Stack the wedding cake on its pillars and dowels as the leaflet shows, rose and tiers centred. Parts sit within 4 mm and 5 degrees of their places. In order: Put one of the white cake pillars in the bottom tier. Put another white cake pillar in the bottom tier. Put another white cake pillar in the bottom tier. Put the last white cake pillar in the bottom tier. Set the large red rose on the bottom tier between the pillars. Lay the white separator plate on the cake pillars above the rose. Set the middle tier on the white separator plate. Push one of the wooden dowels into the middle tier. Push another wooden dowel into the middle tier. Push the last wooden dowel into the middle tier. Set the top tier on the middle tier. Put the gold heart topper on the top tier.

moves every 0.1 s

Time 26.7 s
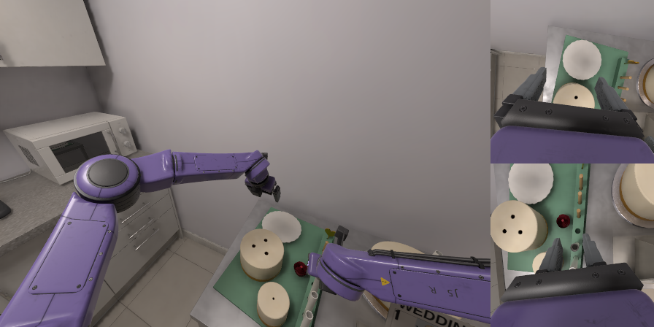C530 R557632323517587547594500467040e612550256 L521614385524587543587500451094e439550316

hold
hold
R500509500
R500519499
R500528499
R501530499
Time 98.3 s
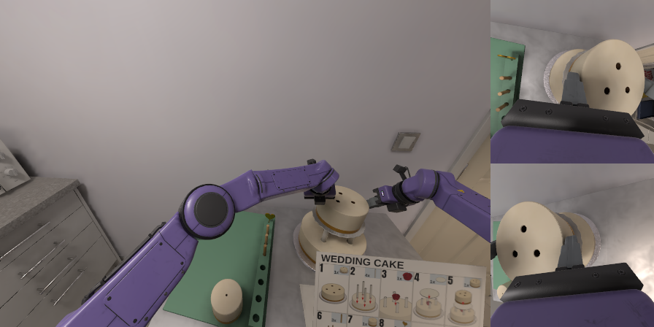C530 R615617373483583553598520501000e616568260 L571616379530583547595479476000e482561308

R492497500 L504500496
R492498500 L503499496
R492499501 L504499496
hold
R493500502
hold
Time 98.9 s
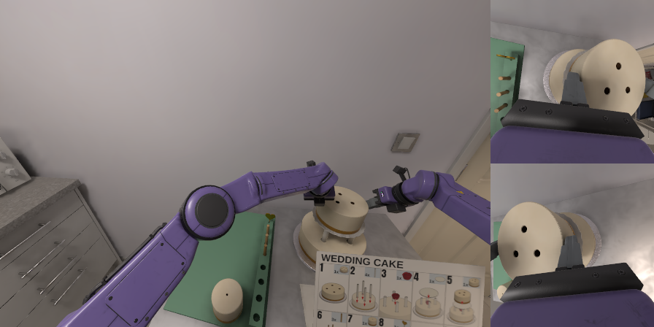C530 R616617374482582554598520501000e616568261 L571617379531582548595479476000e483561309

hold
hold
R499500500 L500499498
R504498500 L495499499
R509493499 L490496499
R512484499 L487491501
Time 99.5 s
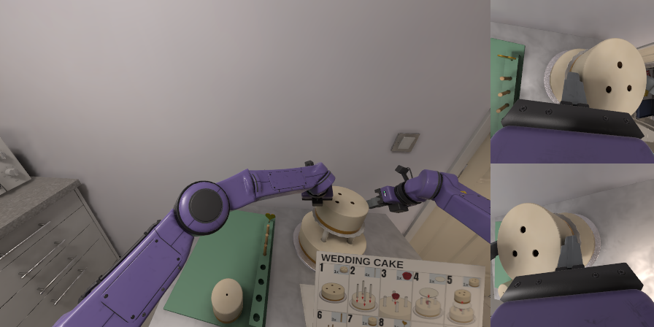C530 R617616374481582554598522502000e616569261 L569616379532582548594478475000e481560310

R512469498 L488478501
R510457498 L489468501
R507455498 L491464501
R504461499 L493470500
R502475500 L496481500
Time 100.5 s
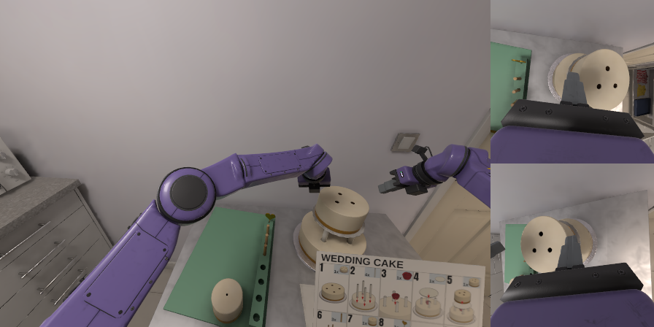C530 R621598374480582554598522502000e613563263 L565603380532582548594478475000e475553310

B500500511
B500500528
R498500501 L497500501 B500500545
R496500502 B500500553
R495499502 B500500551
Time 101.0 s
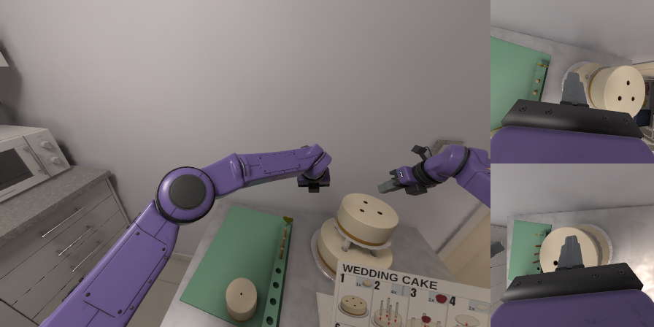C530 R621598374480582554597522502000e614563260 L564603380532582548594478475000e477552310

R498499500 B500500538
B500500518
R505500497 L504500497
R505500497 L505500498
hold
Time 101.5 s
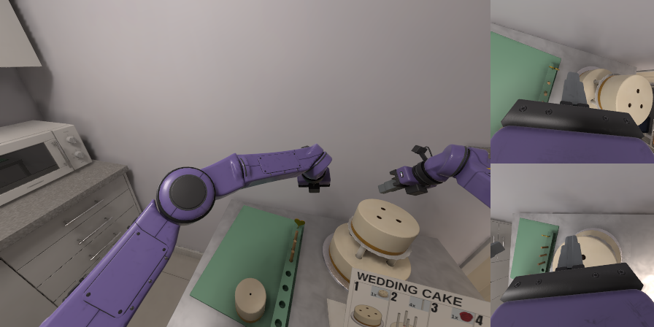C530 R621598374480582554597522502000e612563263 L565603380532582548594478475000e474552310

hold
hold
hold
hold
hold
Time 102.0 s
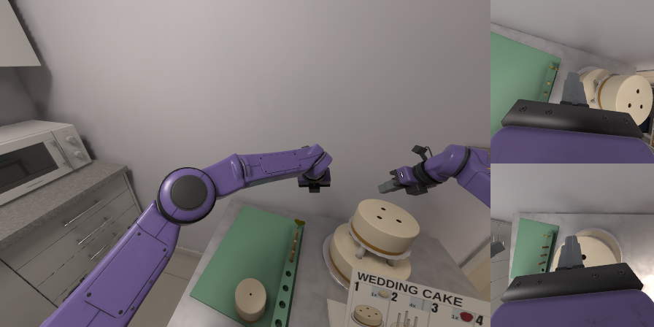C530 R621598373480582554598522502000e613562262 L565603380532582548594478475000e475553310

hold
hold
R486502503499500499530 L492493501500501501500
R473505506498500498500 L485487501500502502500
R456510508497501496500 L478480502501504503500
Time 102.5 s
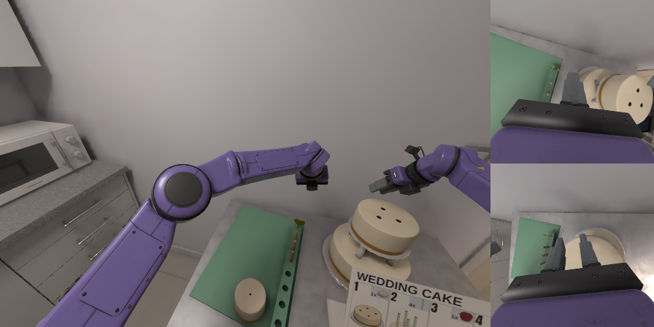C530 R617599374481582553598521502030e612562263 L563601380532582548594479474000e473551310

R446514509497501495500 L474478503501505504500
R441520509496501495500 L470474504501505504500
R442525508496501495500 L469472504500505505500
R444529506496501495500 L468471504500505505500
R446532504496501496500 L468471504500506505500
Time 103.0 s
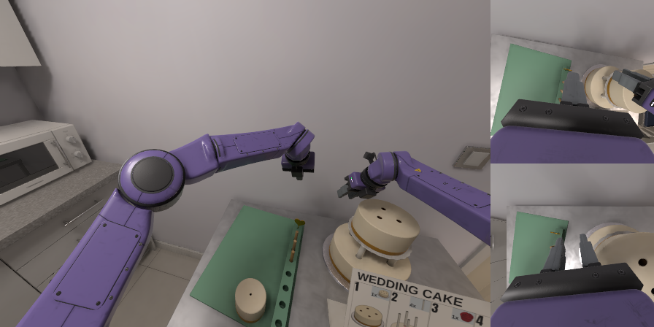C530 R591609378489587548599513499030e607560267 L549589382530584546593486466000e464544310

R448535503496501496500 L467470504501506505500
R451538502497501495500 L466470504501506505500
R454542501497501495500 L466470504501505505500
R457544500497501495500 L467471504500505505500
R460546499496501496500 L469472504500505505500
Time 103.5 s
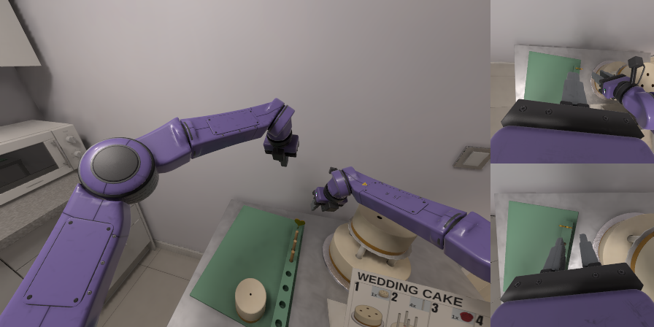C530 R571627379496590544600506497030e598563275 L534575383528585545590493458000e454538309

R461547499496501496500 L470472504501505505500
R464546499496501496500 L472475504501505505500
R468544499497500496500 L474477503501504504500
R477538499498500497500 L479481503500503503500
R487531499 L483484502500503503500
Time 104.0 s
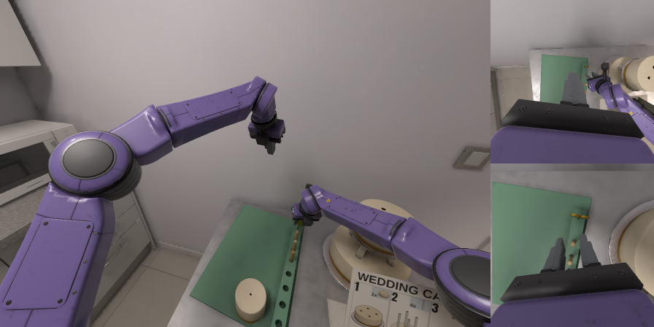C530 R557646378502592539600500496030e587571282 L523565385526586544588499452000e448535306

R495519500 L490491501
hold
hold
hold
R501508500
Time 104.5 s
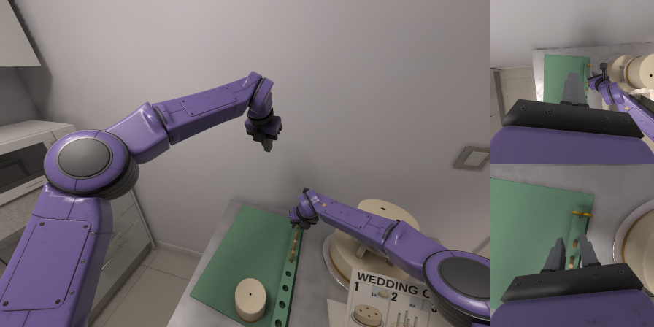C530 R556650378502592539600500496030e585574283 L521564385525587543587500451000e447534306

R502516500
R502521501
R502518501
R501512501
hold
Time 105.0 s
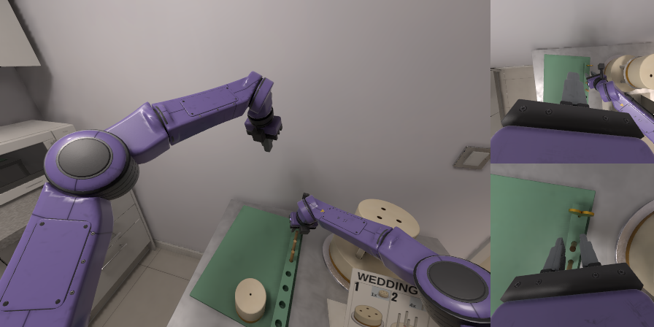C530 R557657379502592539600500496030e584578283 L521564385525587543587500451000e447534306

hold
hold
hold
R500500500500500500470
hold
hold
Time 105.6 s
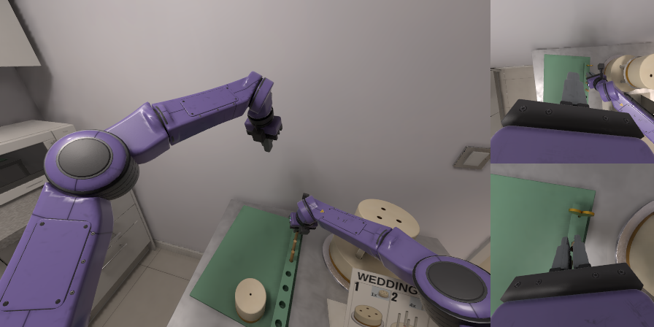C530 R557657379502592539600500496011e584578283 L521564385525587543587500451000e447534306

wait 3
R500486500
R501471499
R503455499500501500500
R507449499 L500499499
R517445498500503500500
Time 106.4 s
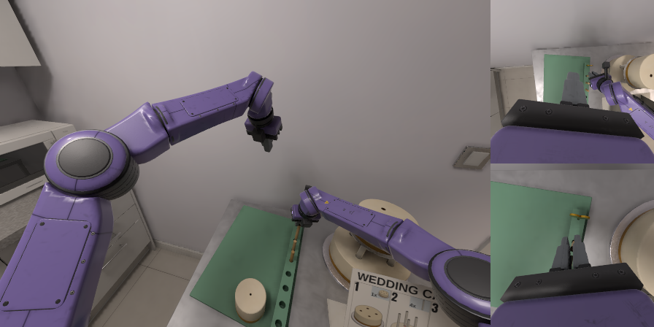C530 R558644379502592539600500495011e586571282 L521564385525587543587500451000e447534306

R528444497500505500500
R536444497500506500500
R539444496499507500500e512471485
R541445496499507500500
R542445495500507500500
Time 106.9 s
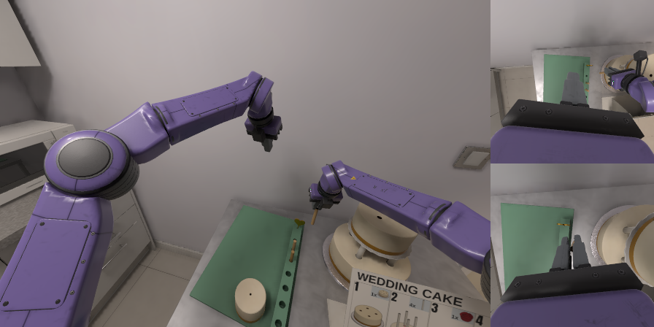C530 R572620377505592539599500486011e592558276 L521564385525587543587500451000e447534306

R543447494500506500500
R545447494500506500500
R545449494499506500500
R545449494500507500500
R546451493500507500500
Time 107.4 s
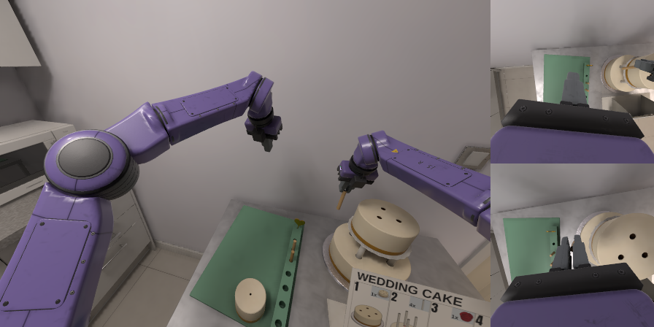C530 R592597375509592538597500477011e596551271 L521564385525587543587500451000e447534306

R548452491500507499500
R552462487500507499500
R556473483500507499500
R556488481500506500500
R551499481500505500500
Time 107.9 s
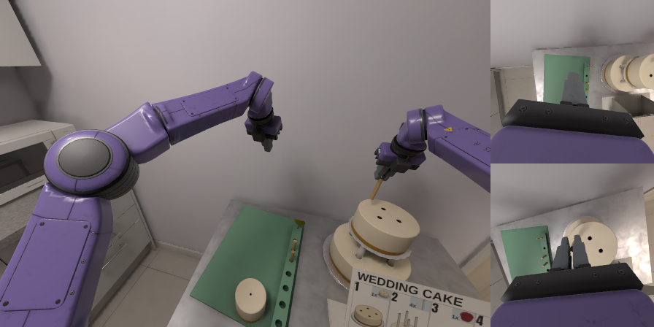C530 R615582369513592537595500467011e599548267 L521564385525587543587500451000e447534306

R534508486
R517513493500502500500
R504513498
R500511500
R499509500
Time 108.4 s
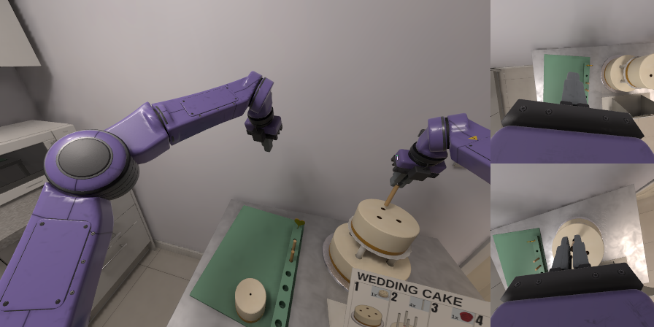C530 R624586366514592537593500464011e605549263 L521564385525587543587500451000e447534306

R500507500
R500505500
hold
hold
hold
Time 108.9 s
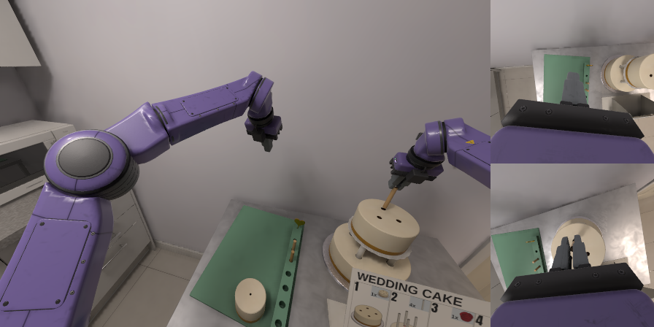C530 R623588366514592537593500464011e605550263 L521564385525587543587500451000e447534306

hold
R501503501499500500500
R501506502498500499500
R501509503
R500510502
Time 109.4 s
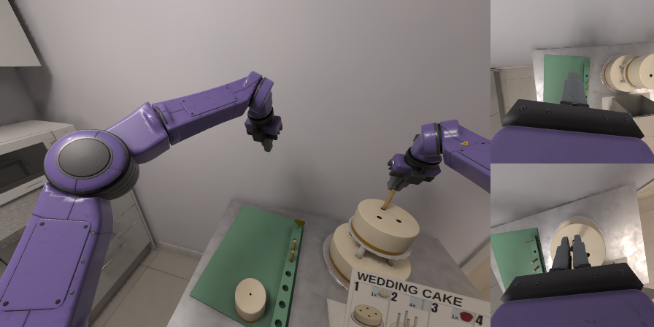C530 R624590367515592535593499464011e604551265 L521564385525587543587500451000e447534306

hold
hold
hold
R500500500
R500500500
R500502500
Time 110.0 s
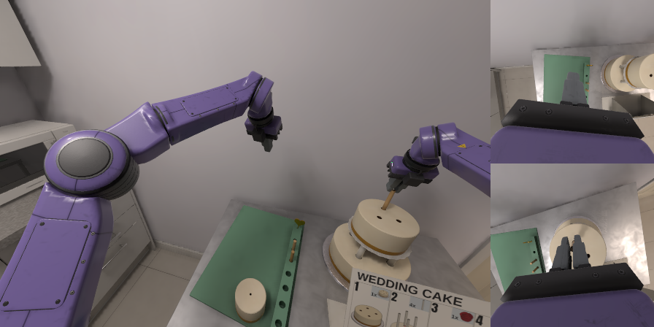C530 R624592367515592535593499464011e605551265 L521564385525587543587500451000e447534306

R500511500
R500523499
R500533499
R500536500
R500534500
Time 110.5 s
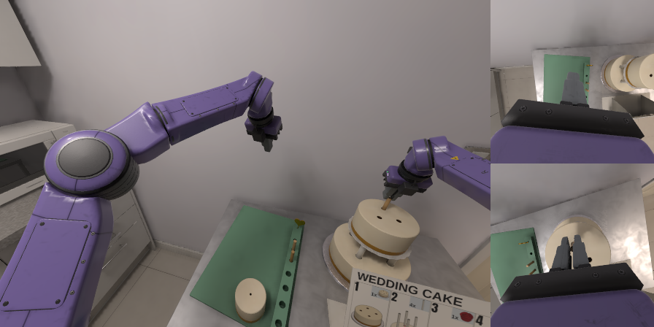C530 R624601367515592535593499464011e608554264 L521564385525587543587500451000e447534306

R500529500
R500519499
hold
hold
hold
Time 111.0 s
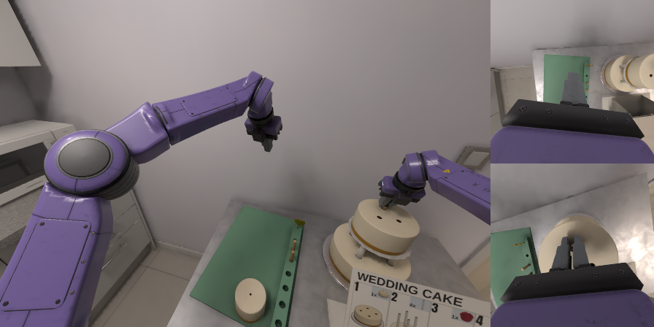C530 R624609367515592535593499464011e609557263 L521564385525587543587500451000e447534306

R500500500500500500519
hold
hold
hold
R499497500
R499486500
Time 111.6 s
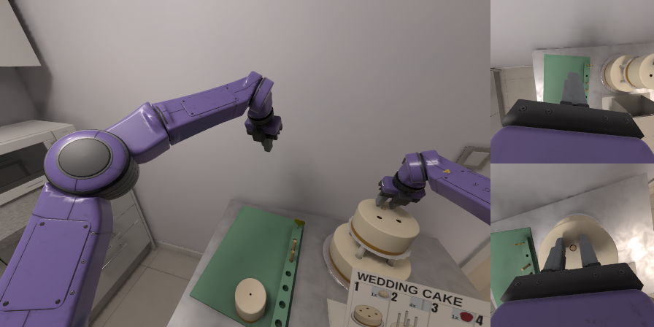C530 R624609367515592535593499464030e609557264 L521564385525587543587500451000e447534306

R496474500
R480470501501499500500
R462475501502499500500
R447489501502498500500
R440501501502498499500e492486498
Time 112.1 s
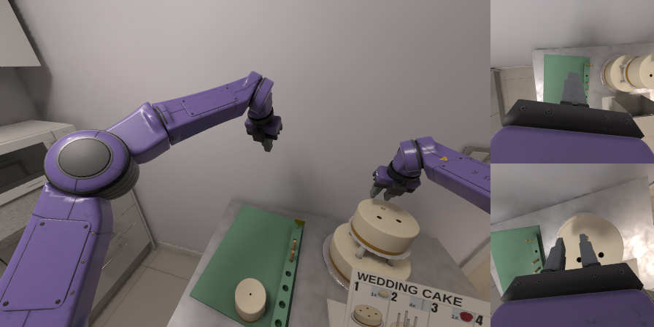C530 R613599367514592537594499465030e607551263 L521564385525587543587500451000e447534306

R439515500502498499500e492490501
R440525499502498499500
R444533498503497500500
R446537498503497500500
R448540498503497500500
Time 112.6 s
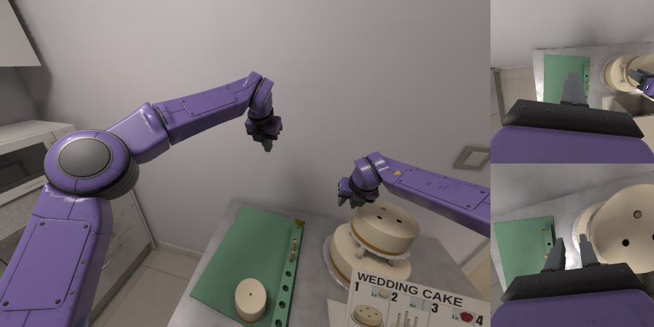C530 R590608367514590541595499468030e604549264 L521564385525587543587500451000e447534306

R449541498
R451543499502498500500
R453543500503498499500
R455545499503497499500
R457546499503497500500
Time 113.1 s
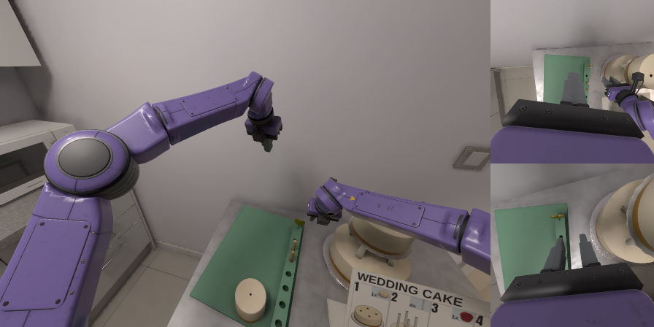C530 R567629366514588545596499472030e597554272 L521564385525587543587500451000e447534306

R460546499503497500500
R464545500
R475539500
R486531500
R494519500
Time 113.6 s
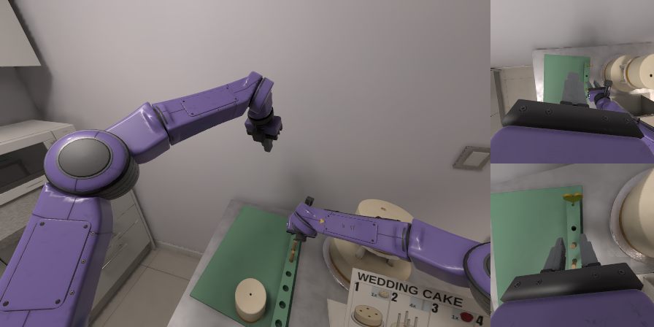C530 R553647366513587547597500474030e590563278 L521564385525587543587500451000e447534306

hold
hold
hold
hold
R500508500
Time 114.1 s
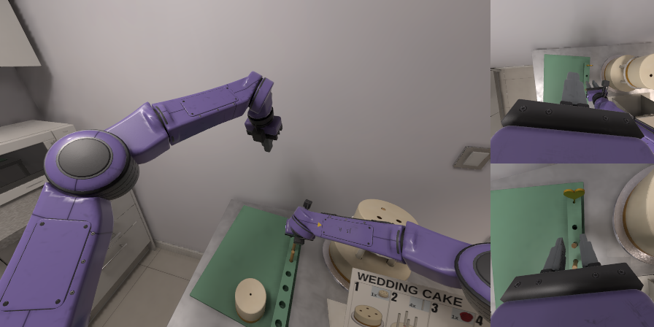C530 R552650366513587548597500474030e589564279 L521564385525587543587500451000e447534306

R501515501
R501520501
R500518501
R500512500
R500506499
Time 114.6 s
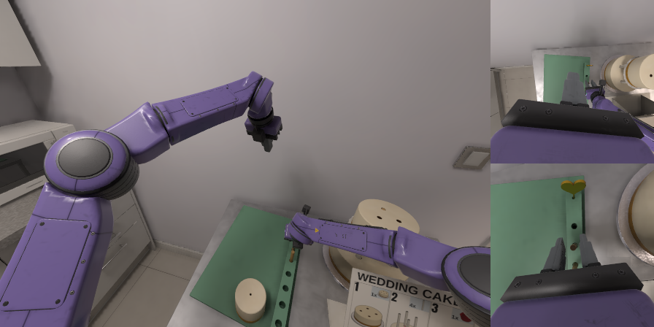C530 R552657366513587547597500474030e588568280 L521564385525587543587500451000e447534306

hold
hold
hold
R500500500501500500470
hold
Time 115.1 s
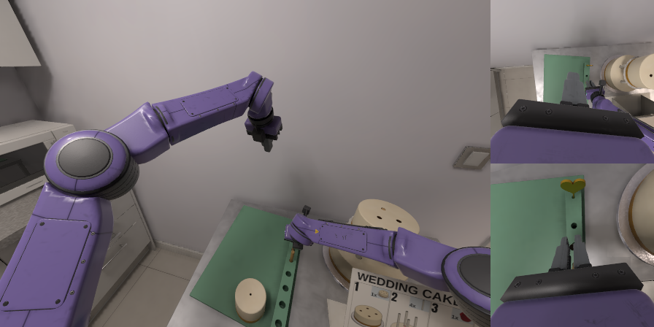C530 R552657366513587548597500474011e588568280 L521564385525587543587500451000e447534306

hold
hold
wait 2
R500486501
R501472501
R502457500
